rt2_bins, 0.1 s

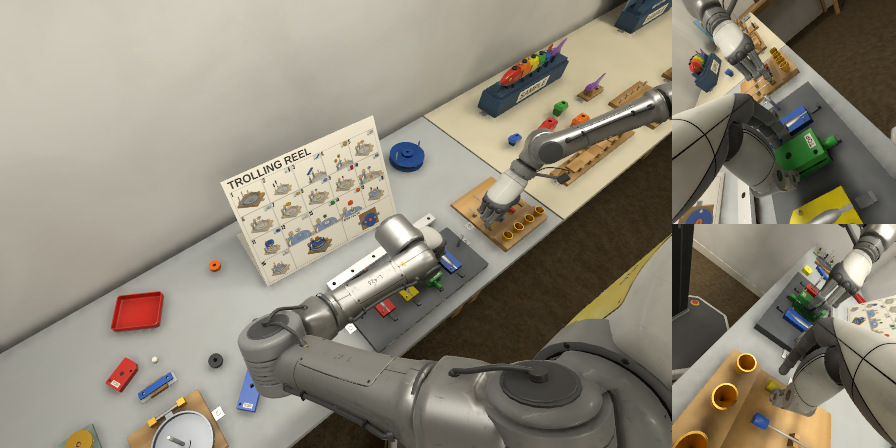R 423 -313 48, 0 0 -100, -1 100 0, 11, tips 15 31 134, 17 70 135, 7 47 80, -11 43 71. L 438 -65 55, 0 0 -100, -2 100 0, 34, tips 14 -24 134, 26 -74 135, 7 -75 135, -12 -47 60. Base. Camera 157 421 952, 47 -35 -81, -60 -80 -1

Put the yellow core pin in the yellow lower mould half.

0 128 128 123 127 128 127 243 128 129 128 128 127 128 128 128 128 128 128 128 128 128 125 128 128 128 207 128 128 128 128 128 128 128 128 128 128 128 128 128 128 128
